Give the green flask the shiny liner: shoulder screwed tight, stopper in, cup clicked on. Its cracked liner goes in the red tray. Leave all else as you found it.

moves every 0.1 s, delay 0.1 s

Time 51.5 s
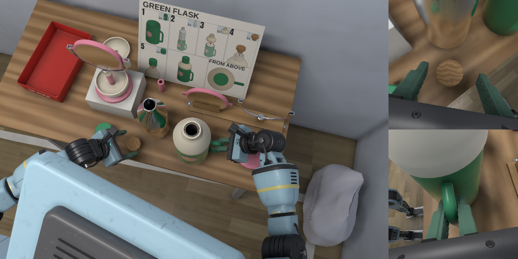C573 R516794325428568514519500598014e559753241 L446798328550579535543513410073e353752268

L515461492514538522500
L516464493513540522500
L518466494512540522500
L519469496511541520500
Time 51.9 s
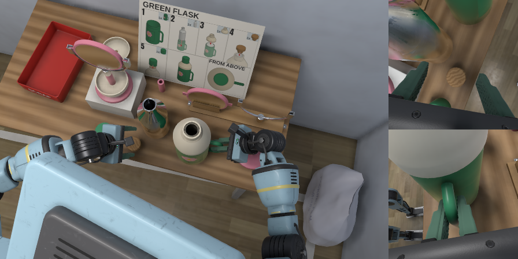C573 R516794325428568514519500598014e559753241 L452781324540587528482537409073e357742283

L520471497509542519500
L522474498507542518500
L524476499507542517500
L525477501506543516500
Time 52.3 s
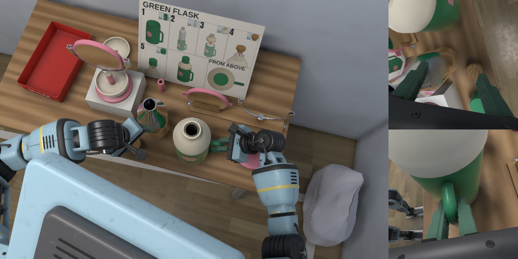C573 R516794325428568514519500598014e559753241 L462767322528594518418533453073e374729300

L527478502504544516500
L530480503502544515500
L532481504501544513500
L535481505500545512500
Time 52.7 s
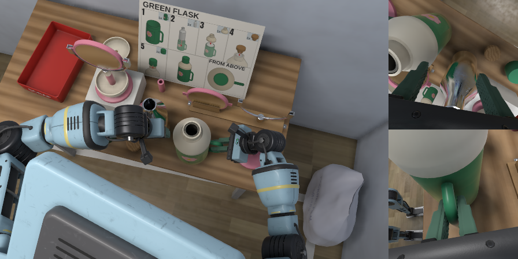C573 R516794325428568514519500598014e559753241 L474758323515598510402513517073e393716308

L537482506499544511500
L539482507498541510500
L537484507498535508500
L529488506498524505500
